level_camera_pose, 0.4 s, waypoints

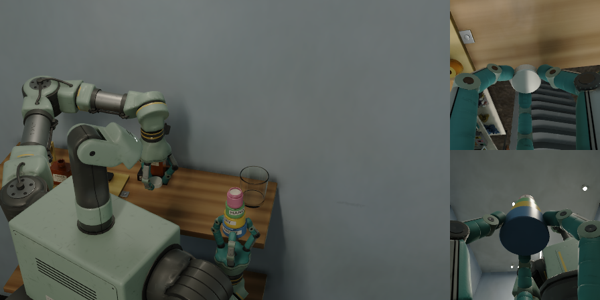R 56 1006 1035, 0 -100 1, -93 0 -37, 52, tips 0 -35 146, 30 16 146, -30 17 146. L -160 1049 1255, 0 100 0, 98 0 19, 33, tips 0 26 146, 20 -12 146, -21 -12 146. Base. Camera 1165, 2 60 80, 100 -3 0
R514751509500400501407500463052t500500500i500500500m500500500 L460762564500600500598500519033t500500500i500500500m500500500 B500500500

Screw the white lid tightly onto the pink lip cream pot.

R514751509500400501407500463037t499522492i480486491m524483489 L477737547500600500546500589019t500492497i491506496m510506496
